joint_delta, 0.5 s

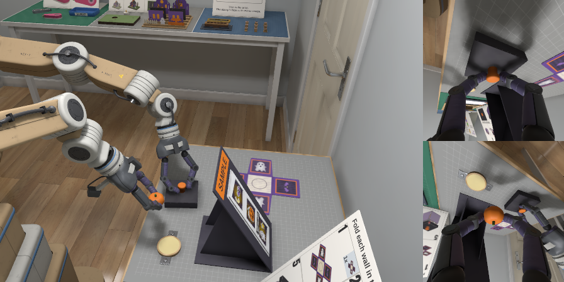R joints 116 8 -117 92 -54 -7 69, 533 -82 129, 51 14 -85, -26 97 0, 32, tips 0 -24 146, 0 24 146. L joints 92 -5 -123 29 -38 38 -9, 598 43 41, 20 -46 -87, 92 40 0, 21, tips 0 19 145, 0 -19 146. Torso joints 441. Base. Camera 611 -670 727, 8 80 -59, 100 -8 1

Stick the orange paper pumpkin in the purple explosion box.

R500500500500500500500485t500511497i500482494 L503503505508496495499516t500508501i500492500
